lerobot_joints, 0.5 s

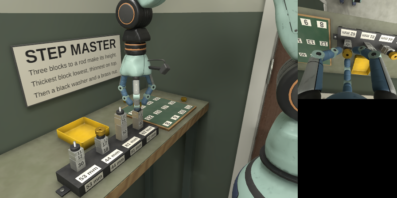R joints -5 7 120 -1 44 -63, 377 34 105, 0 0 -100, 37 93 0, 32, tips 0 -24 146, 20 12 147, -21 12 146. Torso joints 271. Base. Camera 12 482 354, 54 -75 -38, -82 -58 -1
{"j1.pos": -5.0, "j2.pos": 7.3, "j3.pos": 120.4, "j4.pos": -0.8, "j5.pos": 44.1, "j6.pos": -62.6, "grip.pos": 22, "thumb_x.pos": 0.0, "thumb_y.pos": -24.1, "thumb_z.pos": 146.1, "index_x.pos": 20.4, "index_y.pos": 11.9, "index_z.pos": 147.1, "middle_x.pos": -20.6, "middle_y.pos": 11.7, "middle_z.pos": 146.2, "t1.pos": 271.3, "forward.pos": 0.0, "left.pos": 0.0, "turn_left.pos": 0.0}

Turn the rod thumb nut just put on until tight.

{"j1.pos": -4.9, "j2.pos": 7.4, "j3.pos": 120.2, "j4.pos": -0.6, "j5.pos": 44.3, "j6.pos": -102.8, "grip.pos": 14, "thumb_x.pos": 0.0, "thumb_y.pos": -18.2, "thumb_z.pos": 146.6, "index_x.pos": 15.4, "index_y.pos": 8.8, "index_z.pos": 146.1, "middle_x.pos": -15.4, "middle_y.pos": 9.1, "middle_z.pos": 146.3, "t1.pos": 271.3, "forward.pos": -0.1, "left.pos": 0.2, "turn_left.pos": 0.0}
